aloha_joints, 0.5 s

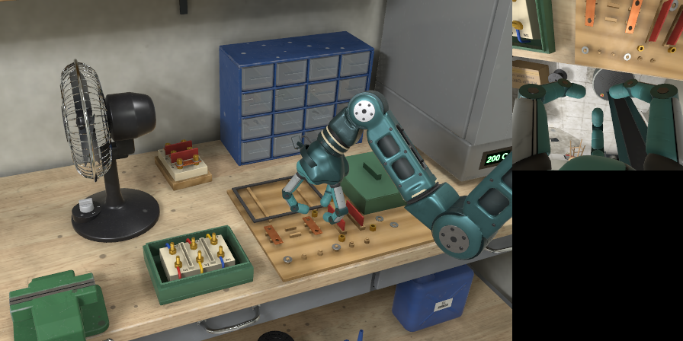R joints 7 16 117 26 -100 150, 478 1 163, 0 0 -100, -82 -58 0, 39, tips 0 -28 136, 24 14 136, -24 14 136. Torso joints 824. Base. Camera 68 836 833, 47 -70 -53, -82 -57 2
[0.115, 0.282, 2.034, 0.447, -1.741, 2.621, 0.26, 0.000, -0.028, 0.136, 0.024, 0.014, 0.136, -0.024, 0.014, 0.136, 0.824, 0.000, 0.000, 0.000]

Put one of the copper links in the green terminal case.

[0.119, 0.270, 2.063, 0.448, -1.751, 2.627, 0.27, 0.000, -0.028, 0.136, 0.025, 0.014, 0.136, -0.024, 0.014, 0.136, 0.824, 0.099, 0.000, -0.003]
